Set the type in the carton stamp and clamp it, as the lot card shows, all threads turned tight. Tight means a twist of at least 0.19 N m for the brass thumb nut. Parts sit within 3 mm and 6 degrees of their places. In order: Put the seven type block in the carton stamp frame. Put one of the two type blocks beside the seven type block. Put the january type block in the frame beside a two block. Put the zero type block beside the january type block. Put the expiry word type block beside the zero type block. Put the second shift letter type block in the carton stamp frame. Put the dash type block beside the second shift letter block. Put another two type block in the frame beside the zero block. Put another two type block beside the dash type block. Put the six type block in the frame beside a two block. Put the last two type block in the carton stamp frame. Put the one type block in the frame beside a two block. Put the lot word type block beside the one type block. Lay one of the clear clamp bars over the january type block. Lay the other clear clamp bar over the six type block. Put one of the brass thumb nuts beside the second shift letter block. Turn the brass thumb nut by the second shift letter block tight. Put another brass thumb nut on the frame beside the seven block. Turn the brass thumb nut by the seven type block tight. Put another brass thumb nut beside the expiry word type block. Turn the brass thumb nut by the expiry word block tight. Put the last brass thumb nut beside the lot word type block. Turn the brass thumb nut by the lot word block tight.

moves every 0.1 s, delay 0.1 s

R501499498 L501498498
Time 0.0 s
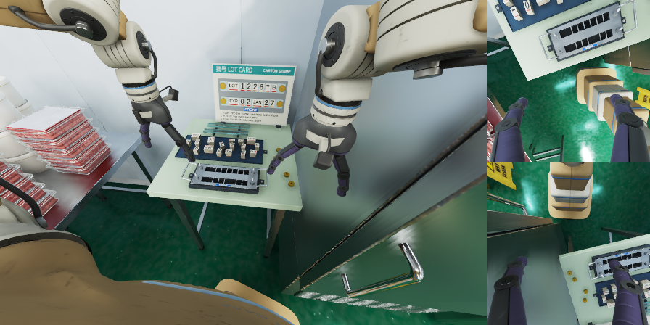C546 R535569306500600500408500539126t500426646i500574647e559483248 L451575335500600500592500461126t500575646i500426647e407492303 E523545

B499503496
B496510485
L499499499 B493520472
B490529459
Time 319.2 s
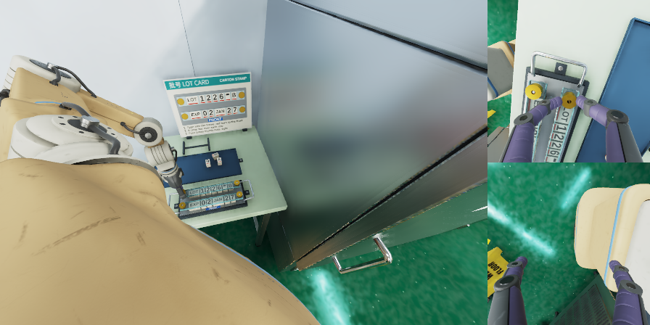C551 R556732176500600500427500568126t500426646i500574647e576608175 L439652336500600500462500592020t500519645i500483646e402541332 E543550

L502499499500559500500
L502498499500558500500
L502498499501557500500
L502499498501558500500
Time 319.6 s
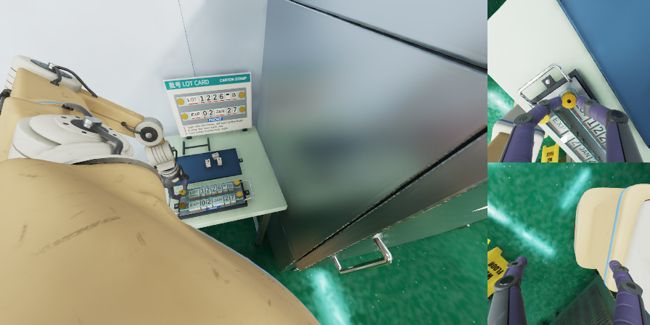C551 R556732176500600500427500568126t500426646i500574647e576608175 L439652335500600500556500583020t500519645i500482646e402541332 E543550

L502499498500557500500
L502498498499558500500
L502498498500559500500
L501499498500558500500t500491497i500516494
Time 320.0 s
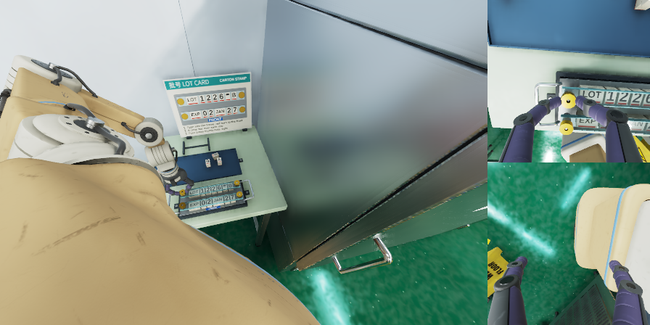C551 R556732176500600500427500568126t500426646i500574647e576608175 L439652335499600500598501521020t500518645i500482646e402541332 E543550

L501499498499558500500t500494498i500512496
L501499498499558500500t500498500i500504499
L501499498500550499500t500501500i500499500
L501498498500509499500t500503500i500497500
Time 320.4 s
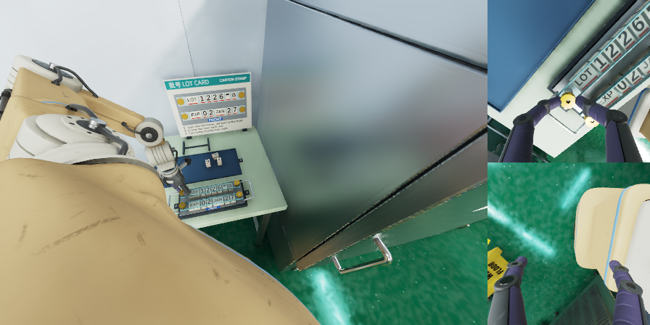C551 R556732176500600500427500568126t500426646i500574647e576608175 L439652335499600500579501438020t500518645i500481646e402541332 E543550

L501499499500466500500
L500499499500445500500
L500498499500441500500
L500498499500442500500
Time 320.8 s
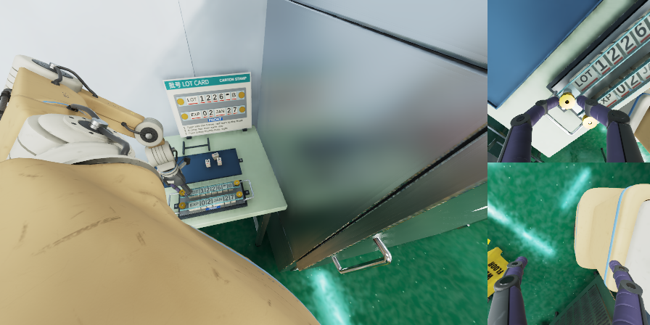C551 R556732176500600500427500568126t500426646i500574647e576608175 L439652335500600500596500473027t500521645i500478646e402541332 E543550

L500499499500440500500
L500499499501441500500
L500498499501442500500t500502500
L500498499500441500500i500499500
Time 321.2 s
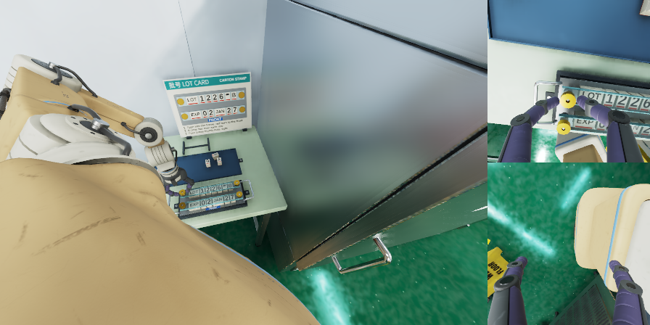C551 R556732176500600500427500568126t500426646i500574647e576608175 L439652335500600500588500548027t500521645i500478646e402541332 E543550

Re500500500 L500498498500442500500t500502501e498503498
L500499498500440500500
L501498499500437500500
L500499498500440500500
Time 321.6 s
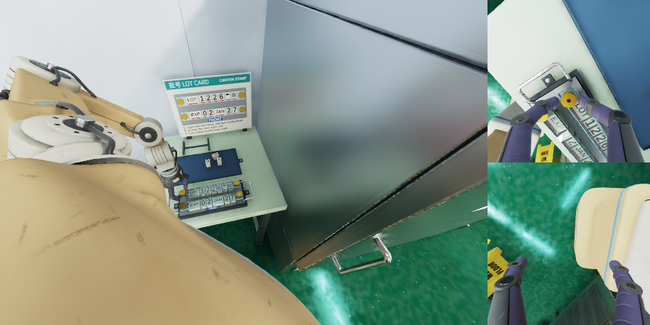C551 R556732176500600500427500568126t500426646i500574647e576608175 L439652336500600500518500598030t500523646i500477646e401542331 E543550

L501499499500442500500
L501498499500442500500
L500498499500441500500
L500498499500441500500
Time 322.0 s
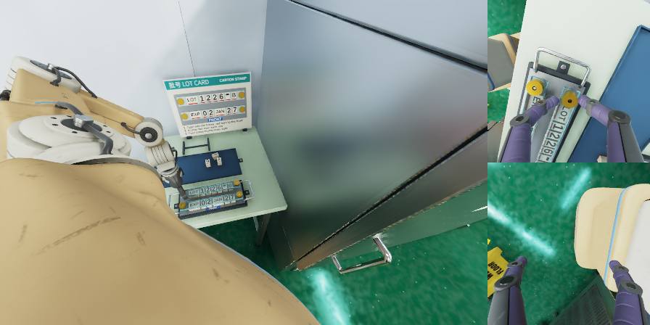C551 R556732176500600500427500568126t500426646i500574647e576608175 L439652335500600500426500568030t500523646i500477646e401542332 E543550

L500498499500441500500
L500499499500441500500
L500499499500442500500
L501498498501442500500
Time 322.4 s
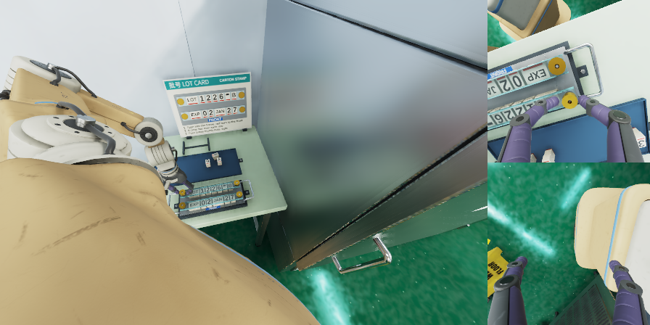C551 R556732176500600500427500568126t500426646i500574647e576608175 L439652336500600500400500496030t500523646i500477646e401542332 E543550

L501498498501441500500
L500498499500441500500
L500499499500441499500t500495500i500504500
L500499499500441500500
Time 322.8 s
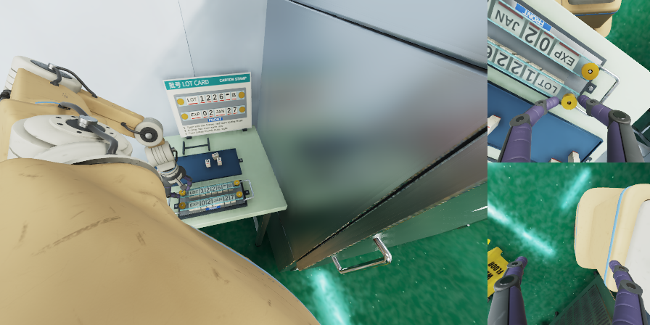C551 R556732176500600500427500568126t500426646i500574647e576608175 L439652335500600500440500420030t500523646i500477646e402542332 E543550

L500498499500446500500t500495500i500504500
L501498499501465500500t500499500i500504500
Lt500496498i500505498
Lt500492497i500511496
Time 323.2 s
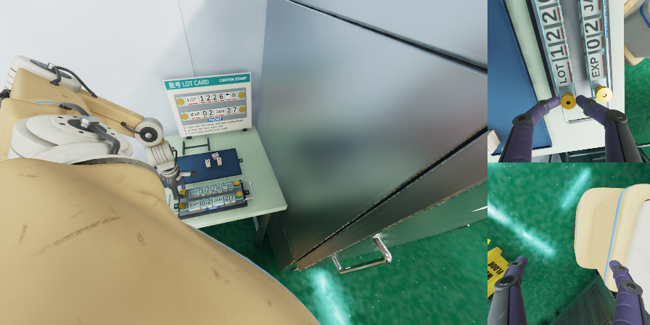C551 R556732176500600500427500568126t500426646i500574647e576608175 L439652336500600500509500400023t500519646i500480647e402541332 E543550

L500498498500500500500t500490496i500513495
hold
L500498499500504500500t500490497i500514495
L500498499500525500500
L500498499500547500500i500515495
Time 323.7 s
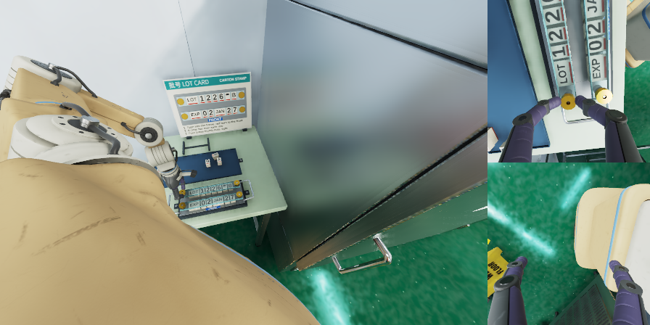C551 R556732176500600500427500568126t500426646i500574647e576608175 L439652335500600500504500400020t500518646i500481646e402542332 E543550

L500498499500557500500t500490496
L500498499500558500500
L500498499500559500500t500489496
L500499500500559500500
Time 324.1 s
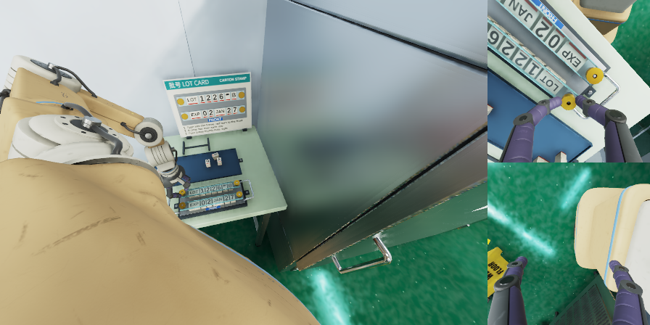C551 R556732176500600500427500568126t500426646i500574647e576608175 L439652335500600500436500423019t500518646i500482646e402541332 E543550

L500499500500559500500
L501498500501558500500
L502498500501559500500
L502498500500560500500
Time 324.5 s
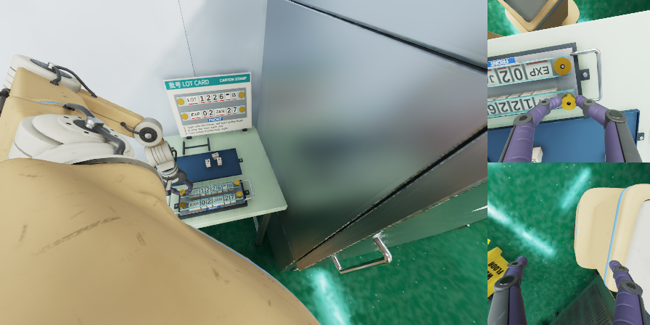C551 R556732176500600500427500568126t500426646i500574647e576608175 L439652335500600500400500501019t500518646i500482646e402541332 E543550

L502499499500559500500
L502499499500560500500
L503498499500559500500
L503498498500559500500
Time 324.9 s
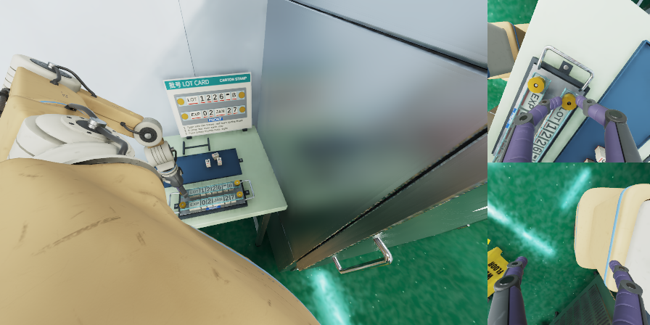C551 R556732176500600500427500568126t500426646i500574647e576608175 L438652336500600500439500579019t500518646i500483646e402541332 E543550

L503498498500559500500
L503499498500559500500
L503499498500558500500
L503498497500558500500
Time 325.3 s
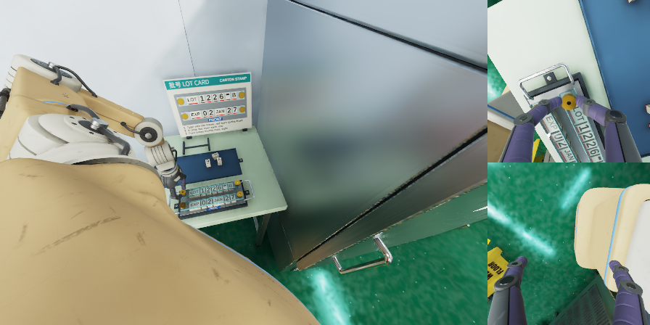C551 R556732176500600500427500568126t500426646i500574647e576608175 L438652336499600500523500597019t500518646i500482646e402541332 E543550

L503498497499559500500
L503499497499559500500
L502499496499559499500
L502498496499560500500
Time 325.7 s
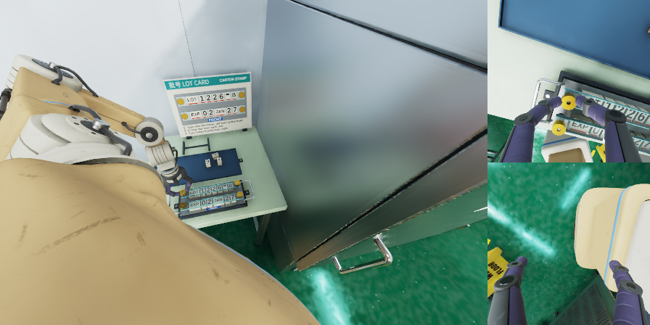C551 R556732176500600500427500568126t500426646i500574647e576608175 L439652336499600501590500544019t500518646i500482646e402541332 E543550

L501498496500558500500
L500499495500558500500t500492497i500511496
L500499495499560500500t500497499i500504499
L499499496499550500500t500501500i500499500
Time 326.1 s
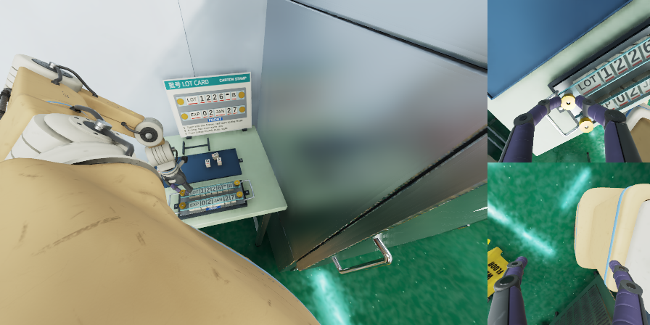C551 R556732176500600500427500568126t500426646i500574647e576608175 L439652336500600501590501457020t500518646i500482646e402541332 E543550

L499499497499509500500t500504500i500497500
L499498497500465500500t500505500i500497500
L500499498500445500500t500503500
L500499499500443500500t500503500
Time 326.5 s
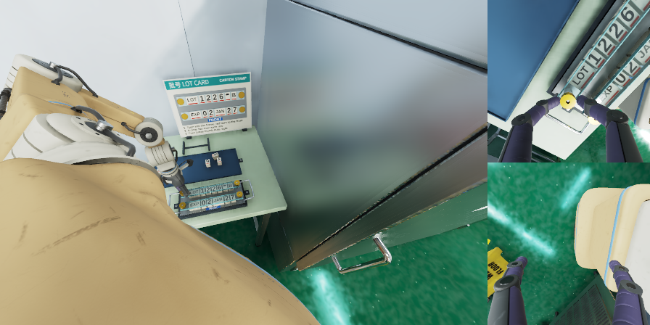C551 R556732176500600500427500568126t500426646i500574647e576608175 L439652336500600500583500444026t500521646i500478647e402541332 E543550

L500498498500442500500t500501500
L500498498500442500500
L500499499500441500500
L501499499500441500500
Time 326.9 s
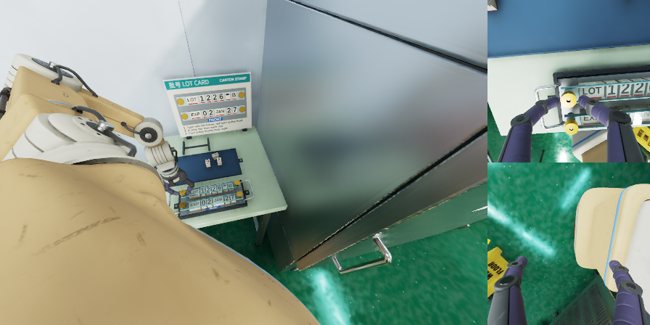C551 R556732176500600500427500568126t500426646i500574647e576608175 L439652335500600500596500528030t500524646i500477647e402541332 E543550

L501498499501442500500
L500498499500442500500
L500498498500441500500
L500499498500442500500
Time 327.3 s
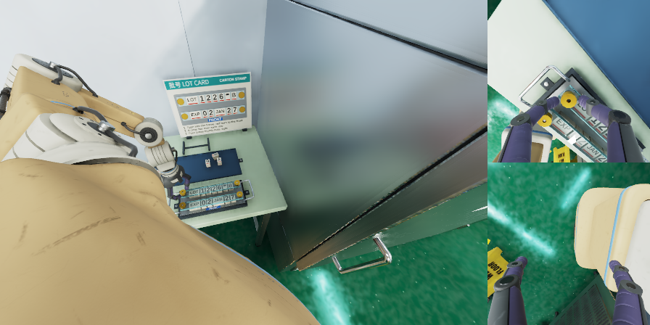C551 R556732176500600500427500568126t500426646i500574647e576608175 L439652336500600500538500593030t500524646i500477647e402541332 E543550

L500499499500441500500
L500498499500442500500
L501498499500442500500
L501498499500441500500
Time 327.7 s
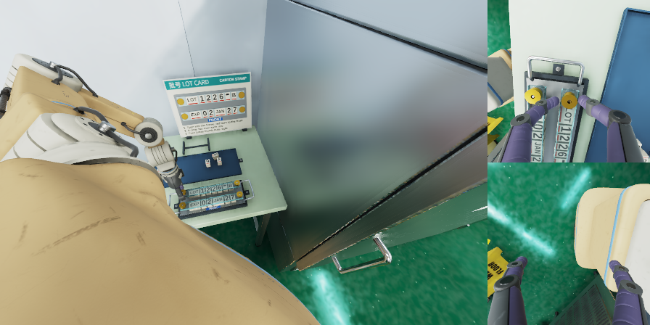C551 R556732176500600500427500568126t500426646i500574647e576608175 L439652335500600500452500588030t500524646i500477647e402541332 E543550

L500499499500441500500
L500499498500442500500
L500498498500441500500
L500498499500442500500
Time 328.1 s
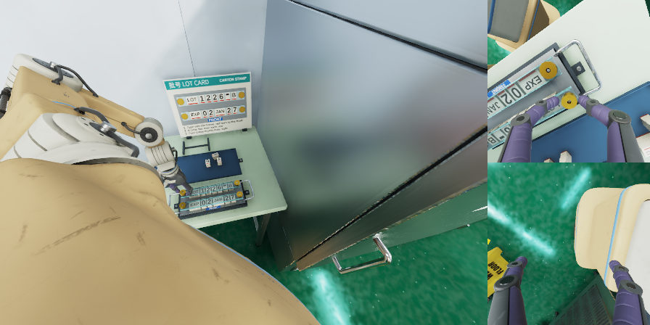C551 R556732176500600500427500568126t500426646i500574647e576608175 L439652335500600500402500518030t500524646i500477647e402541332 E543550

L500498499500440500500
L501499499501442500500e499501498
L501499499501441500500
L500498499500441500500t500495500i500505500
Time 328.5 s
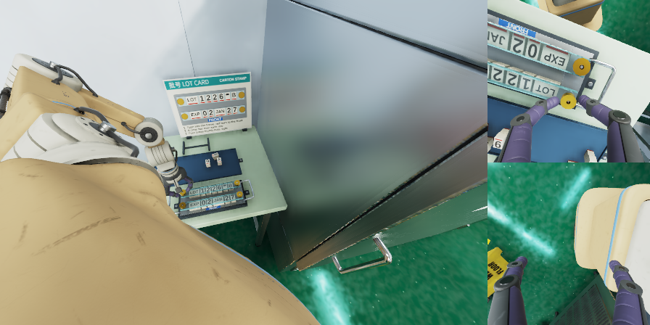C551 R556731176500600500427500568126t500426646i500574647e576608175 L439652335500600500424500435030t500524646i500477647e402541332 E543550

L500498498500442500500
L500499499500446500500t500495500i500505500
L500499499500466500500t500498499i500503499
L500498498501487500500t500495498i500509497
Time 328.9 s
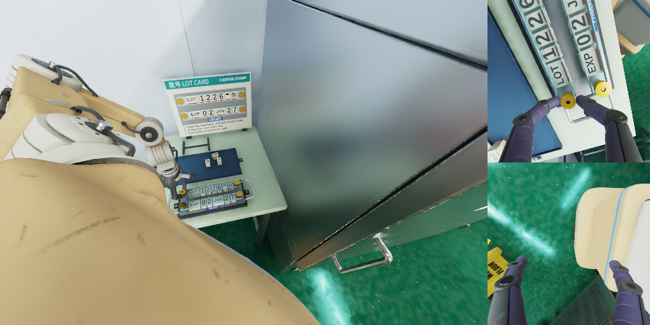C551 R556731176500600500427500568126t500426646i500574647e577608175 L439652336499600500499500400023t500519646i500480647e402541332 E543550

Lt500491496i500515494
Lt500490496i500515494
Lt500489496i500517494
hold
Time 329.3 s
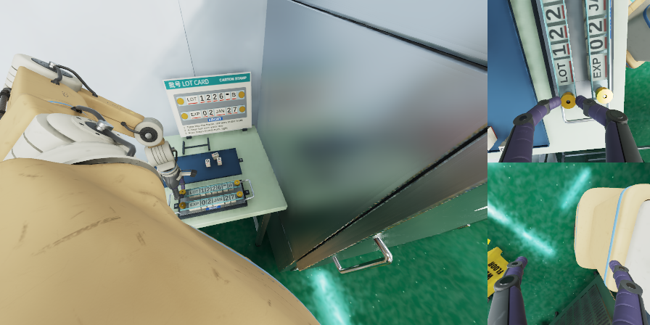C551 R556731176500600500427500568126t500426646i500574647e577608175 L439652335499600501511501401020t500518645i500481646e402541332 E543550

Lt500490497
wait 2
L500498498500525500500
L500498498500550500500
L500498498500558500500
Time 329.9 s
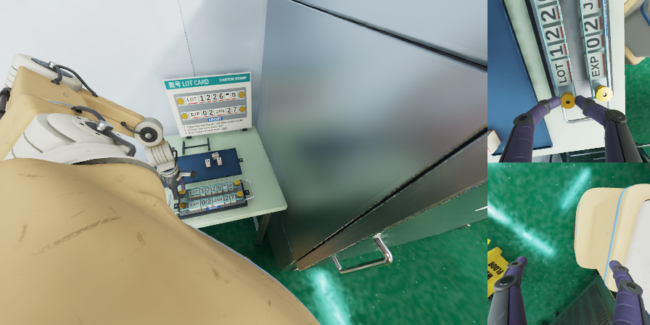C551 R556731176500600500427500568126t500426646i500574647e577608175 L439652335500600501496501400020t500517646i500481647e402541332 E543550

L500498498499559500500
L501498499499559500500
L501498498500559500500
L501498498500558500500
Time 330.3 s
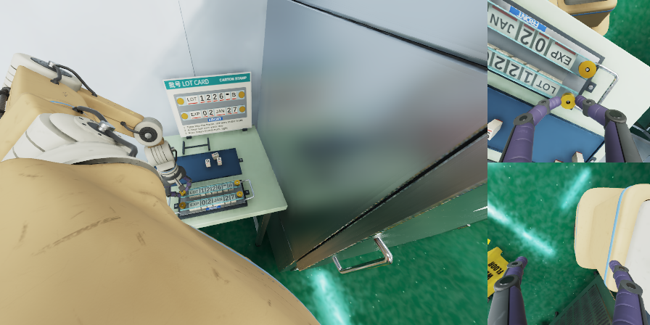C551 R556731176500600500427500568126t500426646i500574647e577608175 L439652335500600500414500449020t500518646i500482646e402541332 E543550

L501498498500559500500
L501498498500559500500
L501498498500559500500
L501498498500559500500
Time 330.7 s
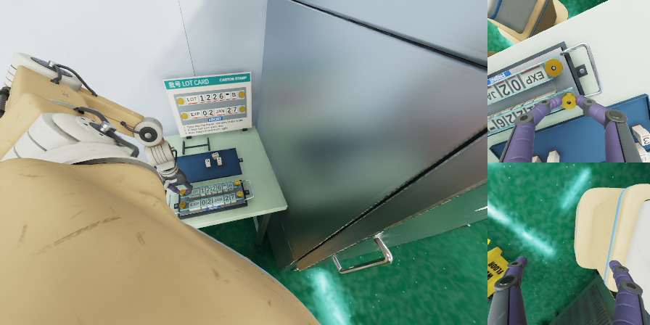C551 R556731176500600500427500568126t500426646i500574647e577608175 L439652335500600500403500524020t500519646i500483646e402541332 E543550

L501498498500559500500i500514495
L501498498500558500500
L501498498500559500500
L501498498500558500500t500489496i500512495
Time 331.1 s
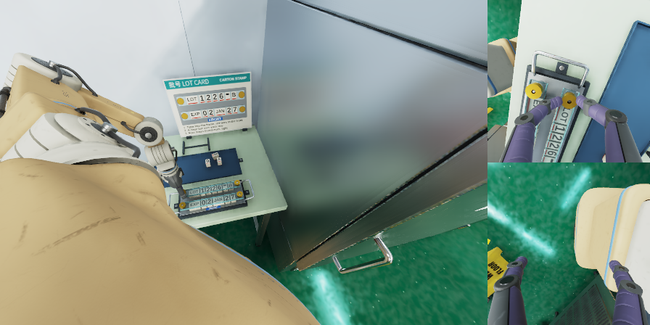C551 R556731176500600500427500568126t500426646i500574647e577608175 L439652335500600500458500591020t500519646i500483646e402541332 E543550

L501498498500559500500
L501498498500559500500
L501498498500559500500
L501498497500558500500i500513495
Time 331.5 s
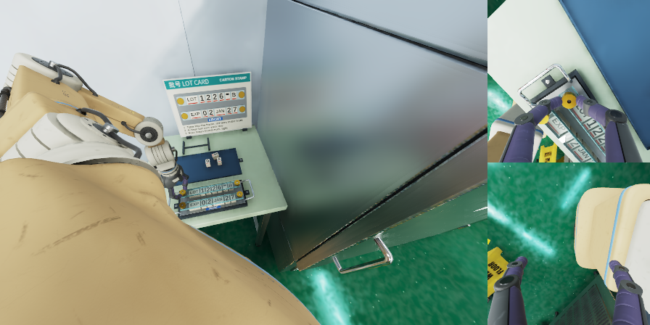C551 R556731176500600500427500568126t500426646i500574647e577608175 L439652335499600500553500585020t500519646i500483646e402541332 E543550

L501498497500559500500t500488496i500514495
L501498498500558500500t500488495
L501498498500559500500
L500498497500560500500t500490496
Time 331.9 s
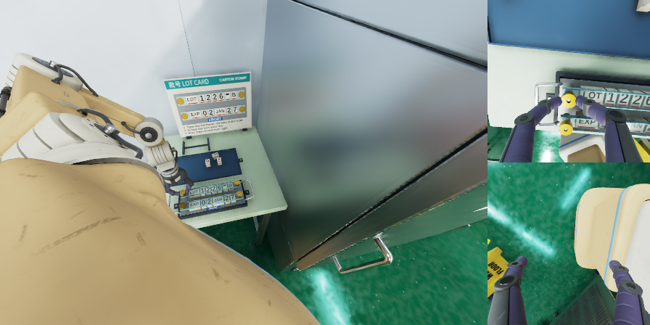C551 R556731176500600500427500568126t500426646i500574647e577608175 L439652335499600501599501513020t500518646i500482647e402541332 E543550

L500498497499559500500t500493497i500511496
L500498498499558500500t500498500i500504499
L500498498500551500500t500501500i500499500
L500498498500509500500t500504500i500498500
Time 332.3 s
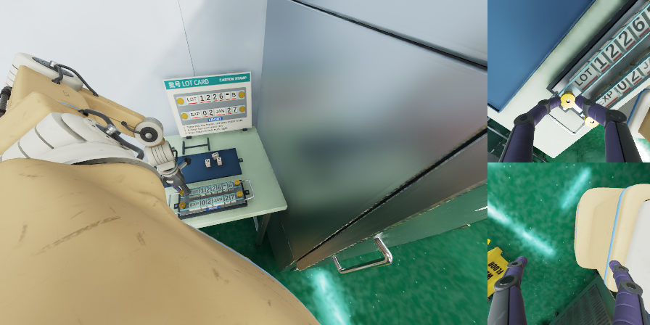C551 R556731176500600500427500568126t500426646i500574647e577608175 L439652335500600500579500438020t500518646i500481647e402541332 E543550

L500499499500465500500t500505500i500497500
L500499499500446500500
L500499499501441500500
L500498499501441500500
